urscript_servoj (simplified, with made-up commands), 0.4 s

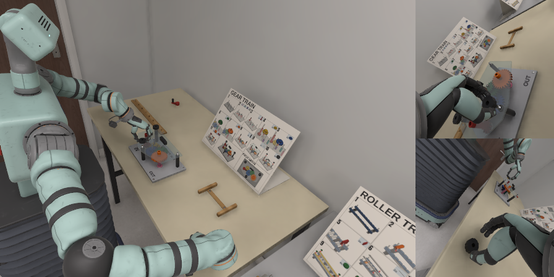R joints -12 83 1 85 150 -87 -73, 318 -516 44, 0 0 -100, 22 98 0, 40, tips 13 13 104, 20 66 105, 6 66 105. L joints 59 33 -57 132 73 -122 108, 377 8 121, 0 0 -100, -91 41 0, 22, tips 12 -22 104, 19 -57 105, 5 -57 105. Torso joints 237. Base. Camera 47 -869 807, 50 64 -59, 82 -57 7
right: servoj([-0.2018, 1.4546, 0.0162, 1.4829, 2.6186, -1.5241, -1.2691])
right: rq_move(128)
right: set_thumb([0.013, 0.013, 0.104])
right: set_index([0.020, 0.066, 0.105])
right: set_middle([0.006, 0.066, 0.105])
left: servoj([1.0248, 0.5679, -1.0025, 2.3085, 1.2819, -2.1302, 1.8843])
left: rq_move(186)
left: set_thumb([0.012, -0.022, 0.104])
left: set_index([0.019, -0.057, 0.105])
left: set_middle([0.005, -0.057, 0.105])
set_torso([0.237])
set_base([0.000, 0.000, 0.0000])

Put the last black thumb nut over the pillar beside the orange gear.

right: servoj([-0.2002, 1.4540, 0.0149, 1.4809, 2.6196, -1.5257, -1.2695])
right: rq_move(127)
right: set_middle([0.006, 0.065, 0.105])
left: servoj([0.9971, 0.5578, -1.0011, 2.3021, 1.2481, -2.1189, 1.8620])
left: rq_move(234)
left: set_thumb([0.016, -0.047, 0.095])
left: set_index([0.018, -0.044, 0.101])
left: set_middle([0.005, -0.044, 0.100])
set_base([0.000, 0.000, 0.0002])
